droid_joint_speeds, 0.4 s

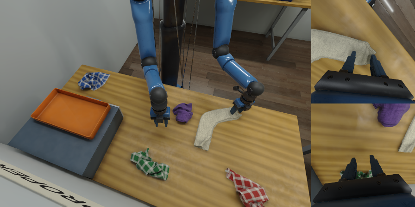R joints -1 16 98 2 -106 15, 553 -203 128, 14 3 -99, 24 97 6, 40. L joints 10 12 86 2 -98 -5, 507 282 29, 0 -4 -100, -7 100 -4, 44. Torso joints 728. Base. Camera 900 -262 885, -54 5 -84, 16 99 -4

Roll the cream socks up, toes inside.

[0.00, 0.00, 0.00, 0.00, 0.00, 0.00, 0.57, 0.00, -0.01, 0.02, 0.01, -0.01, 0.00, 0.54, 0.000, 0.000, 0.000, 0.000]
